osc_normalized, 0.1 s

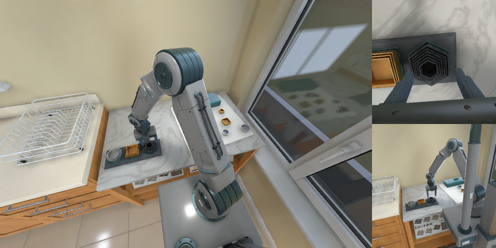R 431 238 90, 1 0 -100, 0 -100 0, 71. Base. Head -15 51. Camera -3 130 735, 61 -17 -77, -26 -96 0

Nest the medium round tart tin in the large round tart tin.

[-0.006, -0.141, 0.015, 0.000, 0.000, 0.000, -0.29, 0.000, 0.000, 0.000, 0.000, 0.000]
